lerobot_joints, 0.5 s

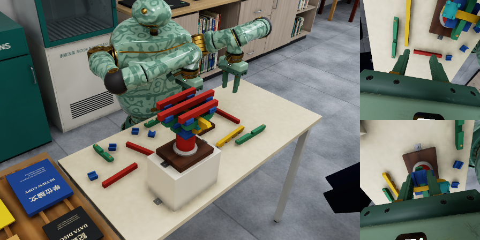R joints 114 6 -77 97 -127 129 118, 447 34 958, 0 0 -100, -95 -31 0, 28. L joints 142 44 -102 106 -102 117 -50, 491 199 1016, 1 0 -100, -95 -31 -1, 45. Torso joints 173. Base. Camera 1439 -468 1642, -74 35 -57, 41 91 3
{"right_j1.pos": 114.5, "right_j2.pos": 6.1, "right_j3.pos": -76.7, "right_j4.pos": 97.4, "right_j5.pos": -127.1, "right_j6.pos": 129.3, "right_j7.pos": 118.3, "right_grip.pos": 26, "left_j1.pos": 142.0, "left_j2.pos": 43.7, "left_j3.pos": -102.3, "left_j4.pos": 106.1, "left_j5.pos": -101.9, "left_j6.pos": 116.7, "left_j7.pos": -49.8, "left_grip.pos": 40, "t1.pos": 173.0, "forward.pos": 0.0, "left.pos": 0.0, "turn_left.pos": 0.0}

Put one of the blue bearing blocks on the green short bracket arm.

{"right_j1.pos": 113.5, "right_j2.pos": 5.8, "right_j3.pos": -77.7, "right_j4.pos": 97.5, "right_j5.pos": -127.8, "right_j6.pos": 128.7, "right_j7.pos": 118.7, "right_grip.pos": 0, "left_j1.pos": 142.0, "left_j2.pos": 43.7, "left_j3.pos": -102.3, "left_j4.pos": 106.1, "left_j5.pos": -101.9, "left_j6.pos": 116.7, "left_j7.pos": -49.8, "left_grip.pos": 40, "t1.pos": 173.0, "forward.pos": 0.2, "left.pos": 0.1, "turn_left.pos": 0.0}
